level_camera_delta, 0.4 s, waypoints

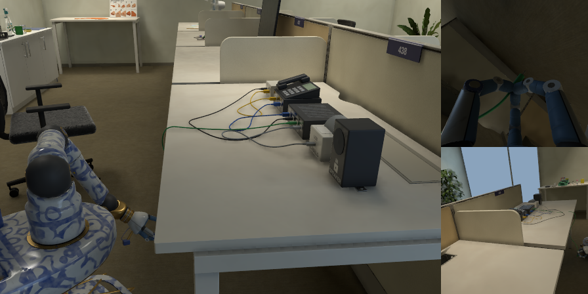R -226 900 1287, 80 60 1, -20 25 95, 1, tips 0 -10 133, 5 3 130, -8 6 134. Base. Camera 1195, 0 37 93, 100 0 0

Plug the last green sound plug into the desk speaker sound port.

R495482505513509501499t500511492i489494492m514490487 B500500500
